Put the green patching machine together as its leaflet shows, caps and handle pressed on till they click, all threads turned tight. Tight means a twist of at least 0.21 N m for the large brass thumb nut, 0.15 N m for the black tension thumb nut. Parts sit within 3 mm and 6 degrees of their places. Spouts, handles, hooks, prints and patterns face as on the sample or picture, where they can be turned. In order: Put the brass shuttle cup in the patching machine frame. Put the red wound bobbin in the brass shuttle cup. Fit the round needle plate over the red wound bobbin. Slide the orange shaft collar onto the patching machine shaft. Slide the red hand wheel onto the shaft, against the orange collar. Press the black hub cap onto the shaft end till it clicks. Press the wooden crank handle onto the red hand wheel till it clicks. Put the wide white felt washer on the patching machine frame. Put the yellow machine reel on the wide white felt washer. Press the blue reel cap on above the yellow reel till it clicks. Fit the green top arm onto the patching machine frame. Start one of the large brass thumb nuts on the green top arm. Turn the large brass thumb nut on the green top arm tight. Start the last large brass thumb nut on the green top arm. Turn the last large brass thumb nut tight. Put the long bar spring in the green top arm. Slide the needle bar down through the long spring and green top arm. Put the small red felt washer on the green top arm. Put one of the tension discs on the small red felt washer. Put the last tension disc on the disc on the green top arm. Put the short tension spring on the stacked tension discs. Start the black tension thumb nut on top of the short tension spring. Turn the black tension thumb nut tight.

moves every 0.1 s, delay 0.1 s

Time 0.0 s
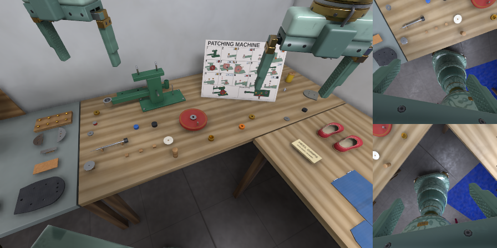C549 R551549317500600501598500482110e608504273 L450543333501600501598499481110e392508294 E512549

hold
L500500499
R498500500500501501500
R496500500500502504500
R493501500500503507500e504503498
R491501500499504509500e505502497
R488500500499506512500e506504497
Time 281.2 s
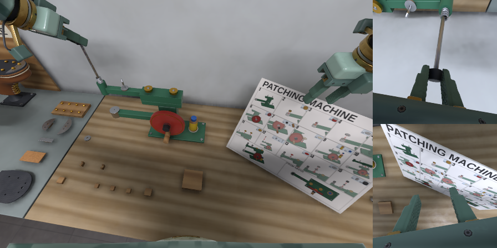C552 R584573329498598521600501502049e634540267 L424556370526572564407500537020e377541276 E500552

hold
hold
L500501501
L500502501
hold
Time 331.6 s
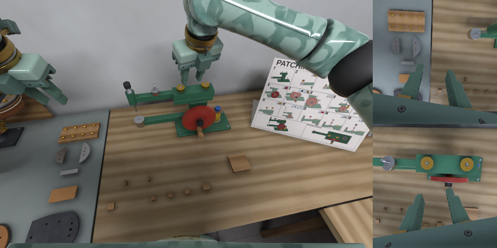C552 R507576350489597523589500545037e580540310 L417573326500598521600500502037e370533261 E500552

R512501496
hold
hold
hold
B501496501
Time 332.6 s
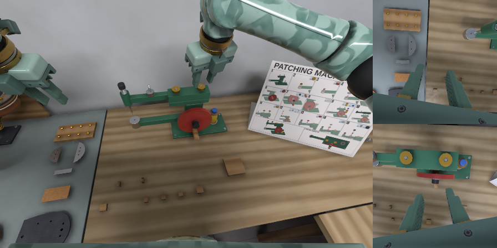C552 R512576349489597523589499545037e586540311 L417573326501598521600499502037e373533261 E500552

B516448519
B514456517
B510467513
B505482507
hold
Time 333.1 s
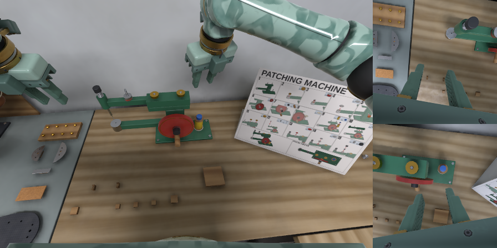C552 R511576349489597522589500545037e583540309 L417573326500598521600500502037e369533261 E500552

hold
hold
hold
hold
hold
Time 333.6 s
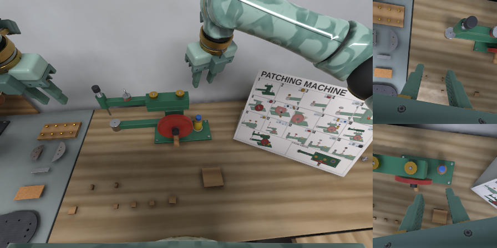C552 R512576349489597522589500545037e583540309 L417573326500598521600499502037e369533261 E500552

hold
R510495499
R523491500500500500497
R538488501
R548488502
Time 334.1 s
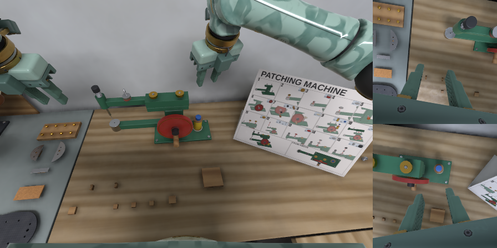C552 R518574349489597523589500545034e591539307 L417573326500598521600499502037e370533261 E500552

R556488502
R560488502500501499500
R562489502500503499500e538500476
R563490501500505499500e535501475
R562491501501507499500e533500473
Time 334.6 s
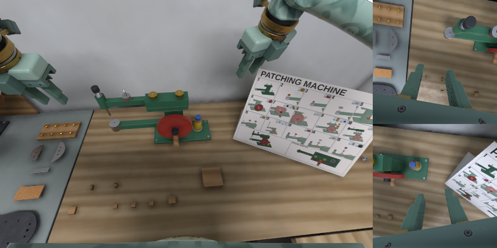C552 R548568351490597523591499542034e611538296 L417573326500598521600499502037e370533261 E500552

R562491500501508499500e530499472
R563492499501508499500
R564493499501508499500
R563494499502508499500
R563494498502509499500
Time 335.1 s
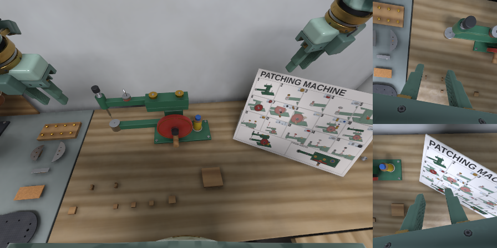C552 R582564352494596527596498529034e626538281 L417574326500598521600499502037e370533261 E500552

R563495496502509499500
R563497495502509499500
R562498495502508499500
R563499495502508499500
R563501494502509499500
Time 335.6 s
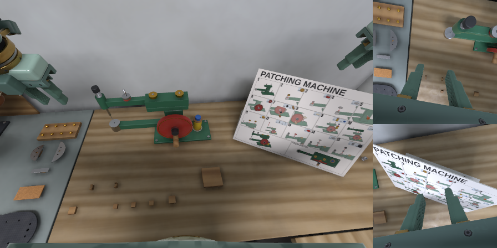C552 R615562351499595531599496514034e633538268 L417574326500598521600499502037e370533261 E500552

R563503492502509499500
R562506491503508499500
R562509490503508499500
R561512489503509499500
R559515487503509499500
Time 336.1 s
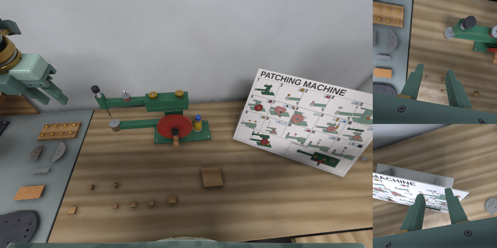C552 R648565347504594534600496499034e637539260 L417574326500598521600499502037e370533261 E500552

R557520486503508499500
R555525484503508499500
R550533483503508500500
R544538482503509500500
R535545481503509499500
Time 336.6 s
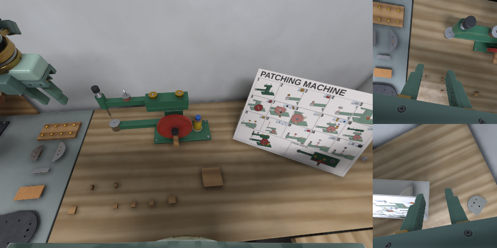C552 R677579340509592538599497483034e638542255 L417574326500598521600499502037e369533261 E500552

R527550481503508499500
R518555481504508500500
R509558482504508500500
R500559483504508500500
R493559485503507500500
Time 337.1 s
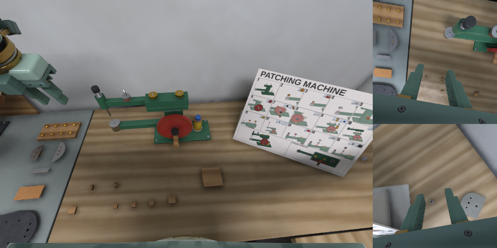C552 R688608330516590541595498468034e640545247 L417573326500598521600499502037e369533261 E500552

R487558487503506501500
R484555490502504501500
R483548493502503500500
R484540496501502500500
R489528500
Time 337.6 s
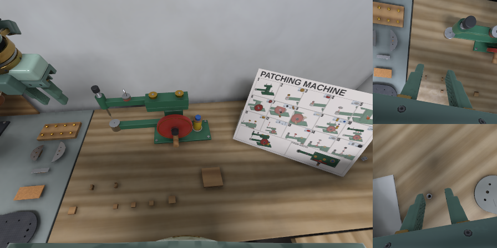C552 R681636325519588543592500460034e639551247 L417574326500598521600499502037e369533261 E500552

R494518504
R498508504
hold
hold
hold
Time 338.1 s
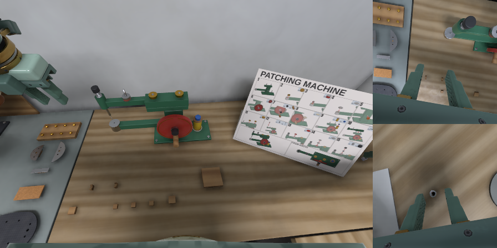C552 R679643326519588543591501460034e638555249 L417574326500598521600499502037e370533262 E500552

R498504502
R497508504
R497511503
R499510501e498506507
R500509500e497504504
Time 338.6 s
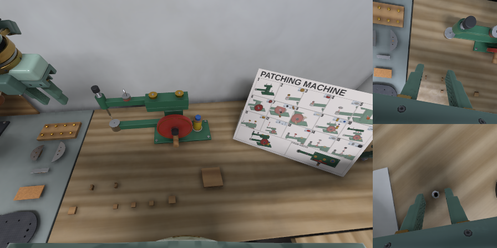C552 R678647327518588543592501460034e637558251 L417573326500598521600499502037e370533261 E500552

R500506500e498503503
hold
R500501500
hold
R500500500501500500466
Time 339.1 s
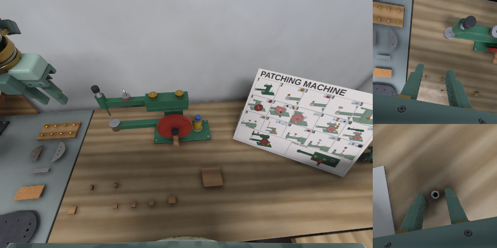C552 R678649327519588543591500460034e636559252 L417573326500598521600499502037e370533261 E500552

hold
R500499499500500500500
hold
hold
hold
R506490500
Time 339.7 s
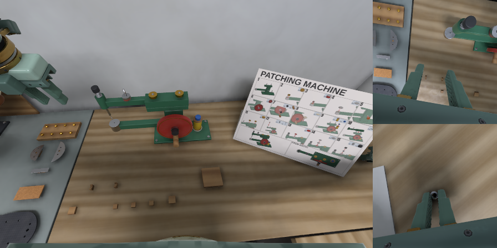C552 R678649327519588544592501460013e636559252 L417573326500598521600499502037e370533261 E500552

R513479501
R522467502
R527457503
R529449504
R527445507
